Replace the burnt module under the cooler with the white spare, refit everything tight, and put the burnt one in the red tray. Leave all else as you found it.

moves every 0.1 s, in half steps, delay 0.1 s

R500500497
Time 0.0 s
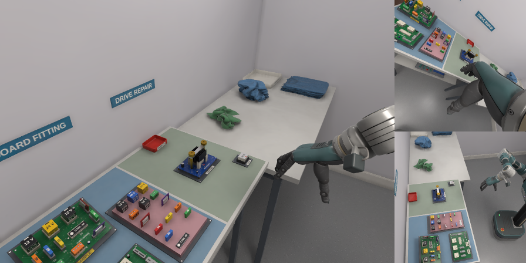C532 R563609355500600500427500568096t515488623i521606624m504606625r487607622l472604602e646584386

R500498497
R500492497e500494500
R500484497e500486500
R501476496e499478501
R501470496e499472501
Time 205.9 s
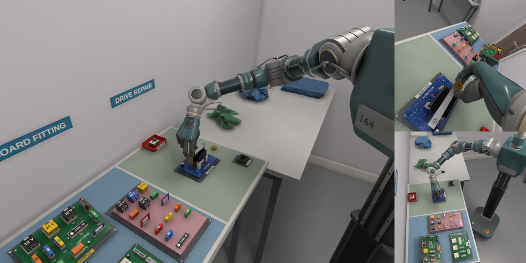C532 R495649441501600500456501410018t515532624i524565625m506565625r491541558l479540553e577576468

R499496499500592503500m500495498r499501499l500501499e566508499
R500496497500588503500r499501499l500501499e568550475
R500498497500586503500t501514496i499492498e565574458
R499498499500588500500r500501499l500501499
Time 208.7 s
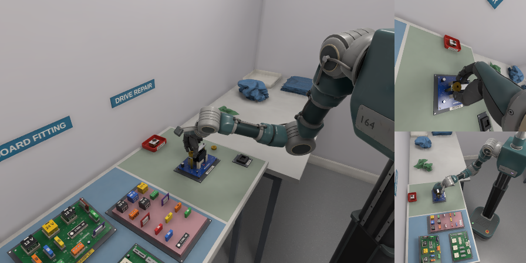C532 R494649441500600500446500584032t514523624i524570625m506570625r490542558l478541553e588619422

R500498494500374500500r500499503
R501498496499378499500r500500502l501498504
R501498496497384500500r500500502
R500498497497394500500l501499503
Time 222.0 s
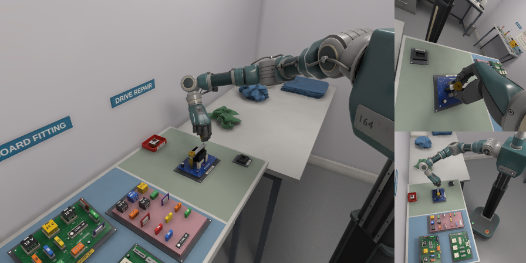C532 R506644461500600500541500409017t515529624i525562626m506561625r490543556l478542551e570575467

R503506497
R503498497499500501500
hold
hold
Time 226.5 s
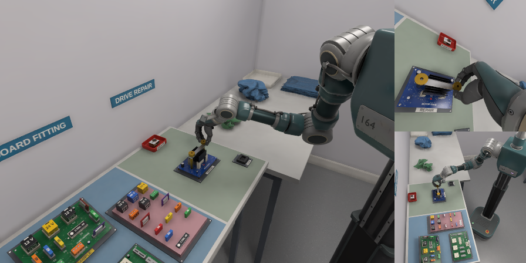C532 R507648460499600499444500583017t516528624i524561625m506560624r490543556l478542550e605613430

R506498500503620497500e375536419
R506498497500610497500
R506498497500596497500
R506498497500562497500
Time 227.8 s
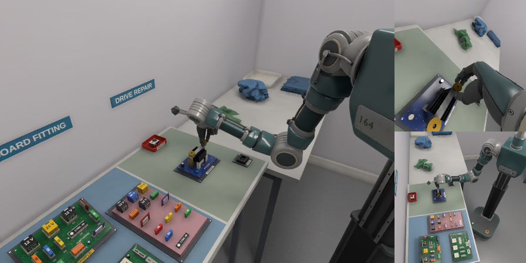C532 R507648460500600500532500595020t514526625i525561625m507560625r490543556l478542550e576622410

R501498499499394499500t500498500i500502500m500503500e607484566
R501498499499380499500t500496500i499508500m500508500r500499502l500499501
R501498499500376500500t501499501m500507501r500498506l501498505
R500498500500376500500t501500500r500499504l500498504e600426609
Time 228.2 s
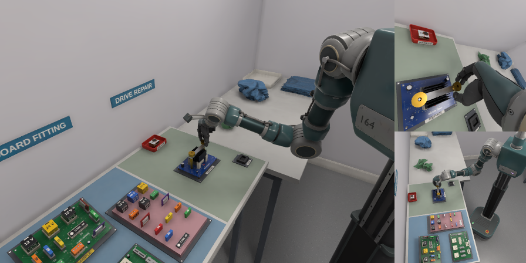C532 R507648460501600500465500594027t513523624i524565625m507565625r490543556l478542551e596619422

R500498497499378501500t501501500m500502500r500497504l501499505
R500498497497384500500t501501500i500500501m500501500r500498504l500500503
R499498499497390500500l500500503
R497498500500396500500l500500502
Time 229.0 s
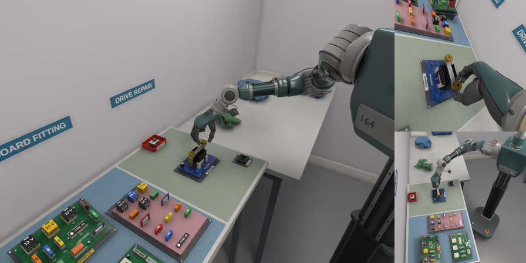C532 R507648460501600501406501467032t515523624i524570626m507570625r490539565l478540559e608582463

R499498499499396499500l501499501
R499500499499386499500
R499498499499380499500
R500498497500378500500
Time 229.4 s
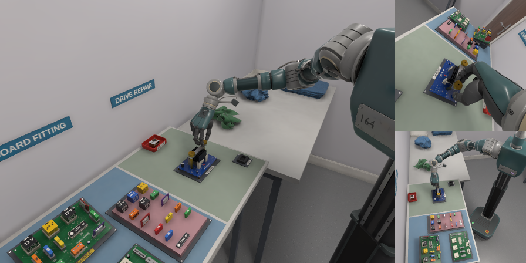C532 R507649461501600501451501413032t515523624i524570626m507570625r490540566l479539560e592579467

R501496499500386500500
R504498499500398497500
R504496501500428497500
R504496499500464500500
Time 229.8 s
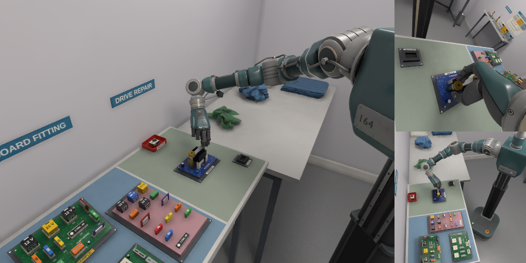C532 R507649461500600500529500404032t515523624i524570626m507570625r490540566l479539560e571575467

R504498499
hold
hold
hold
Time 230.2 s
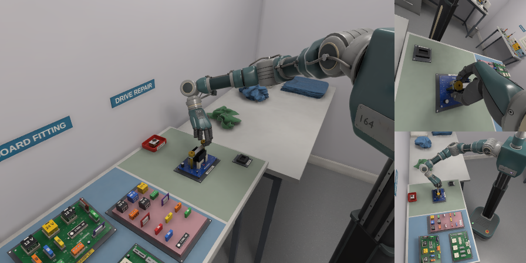C532 R507648461500600500544500410032t515523624i524570626m507570625r490540566l479539560e568575466

hold
Rt500501500i500498500
Rt500505500i500494500m500495500
Rt500505500i500494500
Rt500505500i500493500m500495500
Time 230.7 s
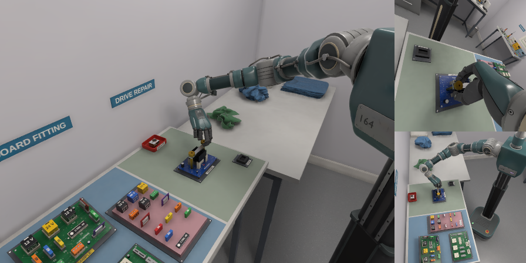C532 R507648461500600500543500410026t515526624i524567626m507568625r490540566l479539560e568576466

Rt500505500i500499499m500501500
Rt500504500
Rt500500499i499496499m500498500
Rt500506498i499491498m499493498r500500499l500500499
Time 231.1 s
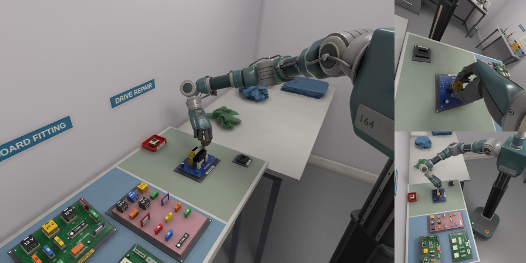C532 R507648461500600500543500410022t515531625i524567626m507568626r490540566l479539560e568576466

Rt501513496i498488498m499490497r500500497l500500497
Rt502517494i498487496m499490496
Ri498488497r500500497l501500497
R501498499500514500500r500500497l501501497
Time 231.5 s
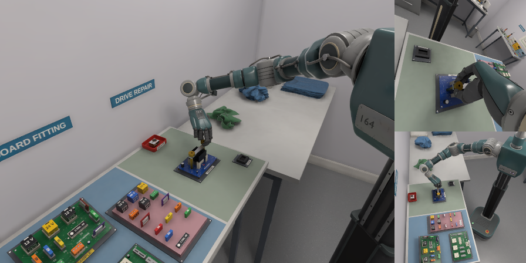C532 R507648461500600500543500410018t515532624i524564626m506566625r490540563l479539557e568576466

R501498499500538500500t501516495r500500497
R501500499500570500500r500500497l500500498
R500500497501598501500i498488496r500500497l500500498
R500498497501616501500
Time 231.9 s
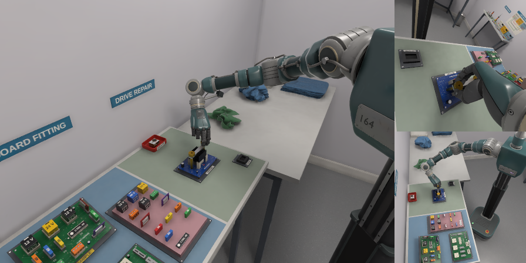C532 R507649461501600500511500401017t514532623i524564626m506565625r490540560l479540554e573576467

R501498499501624501500
R500498500501620501500t503517495m500493498r500501498l500501498e612514491
R500498500503614503500t502511497i498492498m501496499
R500498500503606503500t503514496i498490497m501494498e584514479
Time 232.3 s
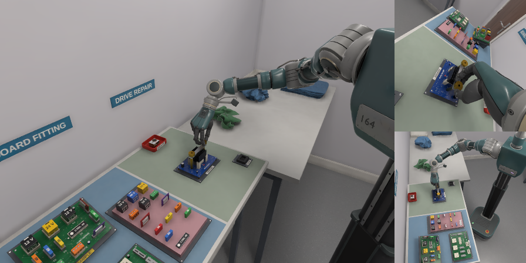C532 R507649460502600500434501425017t514532624i525563626m506565625r491540557l479540552e595578467

R500498500500600503500t503516495i497489497r499502499l500501499e572552454
R499498499500596503500t502517494i497488496m499493497e557576435
R499498499501598501500
R499500499503600500500r500501500e519590417
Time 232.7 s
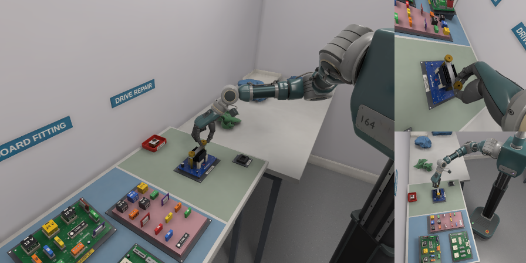C532 R507648460501600500401501486017t515532624i524564626m506565625r490542556l478542551e610586459

R500500500503606500500
R500500500503614500500
R500500500503622500500
R500500500501624499500
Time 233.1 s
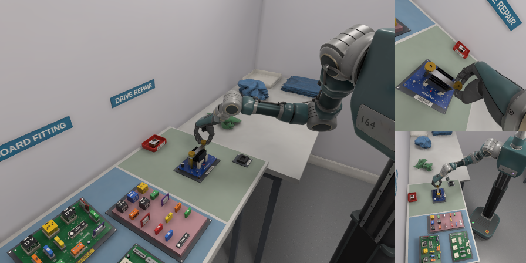C532 R507648460500600500418500558017t515531624i524563626m506564625r490543556l478542551e611606439

R501500501501624499500m501495498
R503500500501624499500e378546410
R501498499501620499500
R503498497501608499500t502518495i498490497m500496499
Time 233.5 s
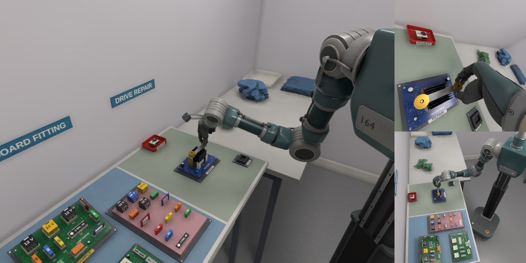C532 R506648460499600500491500600017t515530624i524562626m507563624r490543556l478542551e591621417

R503498497500584497500
R504498496500548497500
Rt504519494
hold
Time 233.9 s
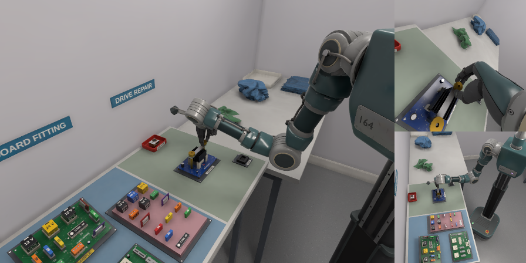C532 R506648460499600500539500592017t514530624i524562626m507564625r490543556l478542551e573622407

hold
R504498499500496497500t502512497i499494498m500497499
R504498499500490497500t500502500i500499500m500499500
R504498499499472499500t499499500i500501500m500501500e530500521
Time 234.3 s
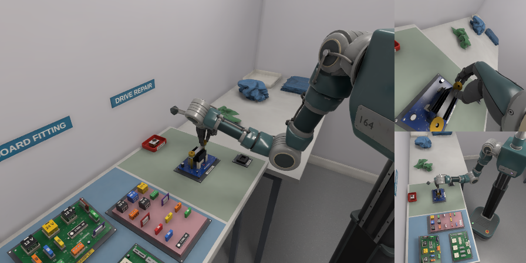C532 R506648460500600501538499592018t515530624i525563626m507564625r490543556l478542551e573622407

R504500499499448499500t499499500i500502500m500502500
R503500500499416499500t499499500i500502500m500503500
R501500499499392499500t499499499i500503500m500503500e611484567
R501500499499378499500t500496499i499506500m500505500r500499502l500499502
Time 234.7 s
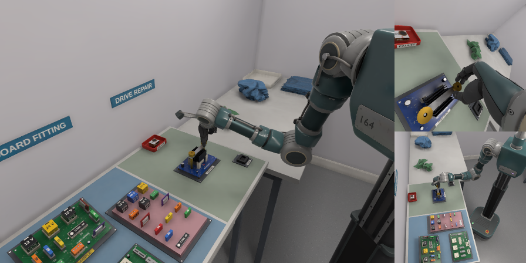C532 R507648460500600501497499600024t515526625i525565626m507566625r490543556l478542551e583622412

R503500497499374499500t500496499r500497504l500499503
R501500496499374499500t500498500r500498506l501498506
R500498494499376499500r500499504l500500504
R499498496497380500500l500500502
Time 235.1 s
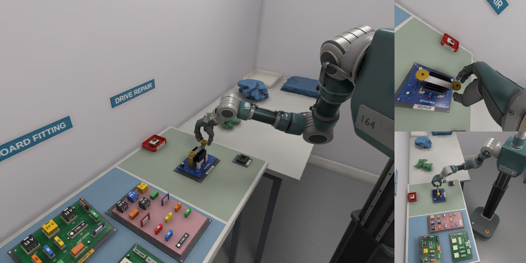C532 R507648461501600501423500563033t514523624i524570626m507570625r490540561l479540555e606613431

R499498496497386500500t501501500r500500502l500500502
R499500496497394500500r500500502
R499500496497400500500r500500502e473402589
R500500497499404499500r500500502l500500501
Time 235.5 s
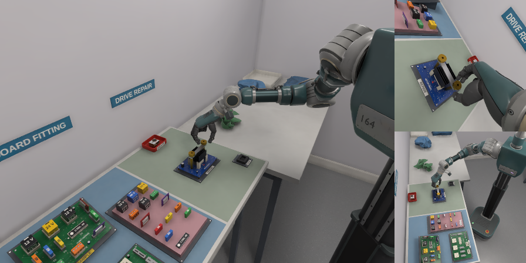C532 R507649461501600501400501492032t515523624i524571626m507571625r490540564l478540558e612591455

R500500497499402499500r500500502e440464539
R499500496499398499500l501500501
R499498496497392500500
R499498496497384500500
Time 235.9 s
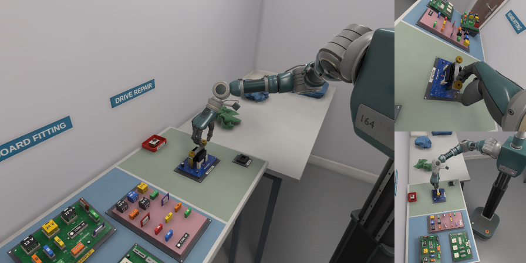C532 R507649461501600501429501430032t515523624i524571626m507571625r490540566l479540559e602582464

R500498497499380499500l500499501
R500498497499378499500
R503498500499386499500
R503496500499398499500
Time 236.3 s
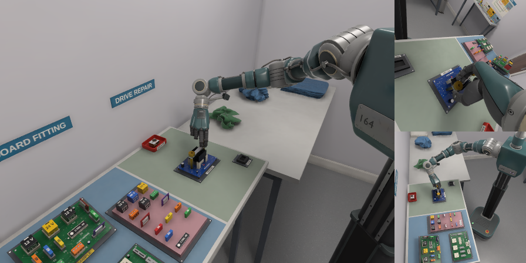C532 R507649460500600500505500400032t515523624i524571626m507571625r490540566l479539560e580578467

R504496499501432499500
R504496499501470499500
hold
R504500499500500500500
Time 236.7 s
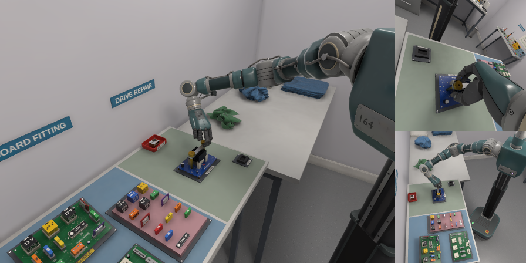C532 R507649461501600500543500410032t515523624i524571626m507571625r490540566l479539560e568576466

R503500497
hold
Ri500497499m500499500
Rt500504500i500493499m500495500
Ri500494500
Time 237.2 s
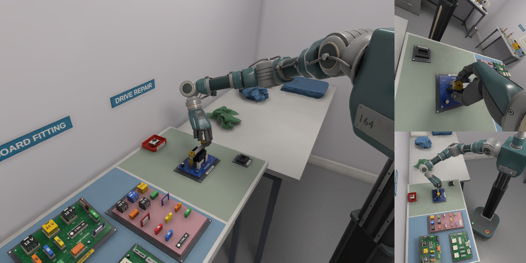C532 R507649461501600500543500410031t515523624i524570626m507570625r490540566l479539560e568577466

Rt500504500i500496500m500495500
Rt500503500i500502500m499500500
Rt500503501
Rt500503500m500501500
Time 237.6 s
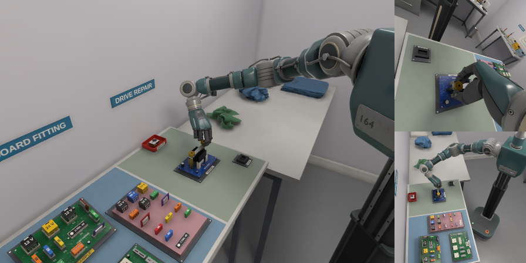C532 R507649460501600500543500410023t515528624i524566626m507566626r490540566l479539560e568577466

Rt500504500
Rt500505500
Rt500501500i500499500m500499500
Rt500506498i499496499m500496499r500500499l500500499
Rt501511496i499494498m500493497r500500497l501500497
Rt501513495i499494498
R504498499500516500500t501513496i499494499m499493498r500500497l501501497
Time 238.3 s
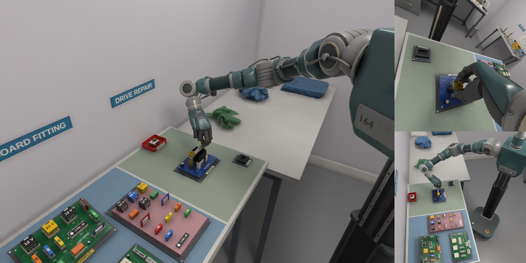C532 R507649461501600500543500410019t515532624i524566625m507567625r490540565l479539558e568577466

R504498499501540501500i499495499m499494498r500500497l501501497
R503498497500572503500t501512497r500500497
R503498497500600503500r500500497l500500498
R503498497500618503500
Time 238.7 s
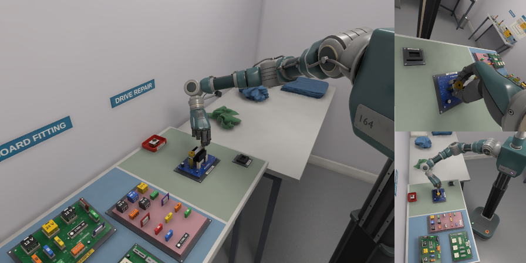C532 R507649461500600500518500402018t515532624i524566625m506566625r490540561l479540555e574576467

R503498497501622501500r500501497l500500498
R501498499501618501500l500501498e606516488
R499498499500612503500t501514495i499494498m500494498
R499498499500606503500t501515495i499493498m500493498r499501499l500501499e581522474
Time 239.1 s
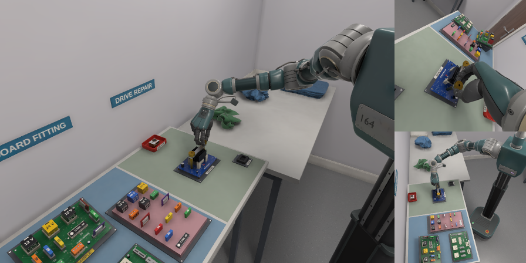C532 R507649460501600501440501420018t516532624i523566625m506566625r490541558l479540552e596580466

R499498499500602503500t500512496i499495499m500495498r499501499l500501499e570560445
R499498499500600503500i499494499e553580428
R499498499501602501500r500501499e534590418
R497498500501606501500t499513496i499493498m500494498r500502499
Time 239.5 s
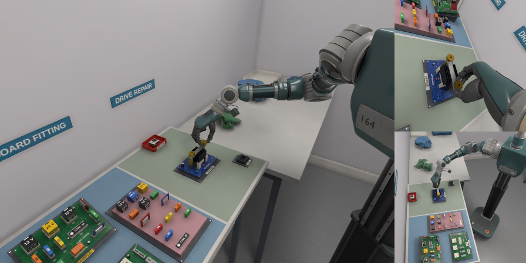C532 R508649460500600500402500480018t516532624i524566625m506566625r490542557l478541551e611589457

R497498500501612501500t499511496i499494498m500495498
R499498501501618499500t499514495i499493498m500494498
R499498501501622499500t499516495
R499498501501624499500t500518494i499492498m500494498
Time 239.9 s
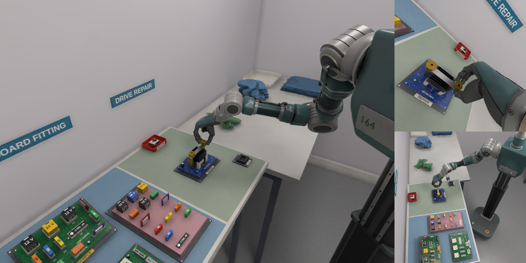C532 R507649460500600499416500554018t516531624i524566625m506565625r490543556l478542551e610609435

R500498500503624500500t500519494i499493498
R501500501501624499500e379532423
R503498500501616499500
R503498500500604497500
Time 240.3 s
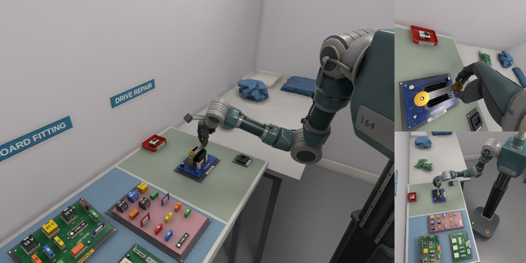C532 R506649459498600499487500599018t515531624i524564625m506565625r490543556l478542551e589622414

R503498500501574496500
R504498499501536496500
hold
hold
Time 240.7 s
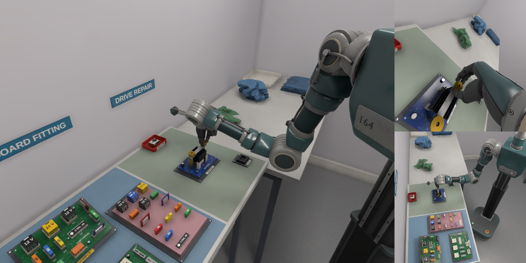C532 R506649459499600500539500592018t514532624i524564625m506565625r490543556l478542551e573622406

Rt502518494
R504498501499496499500t501509498i499497499m500497499e503498514
R504498501499490499500t499500500i499500500m500501500
R504498501501472499500t499499500i500501500
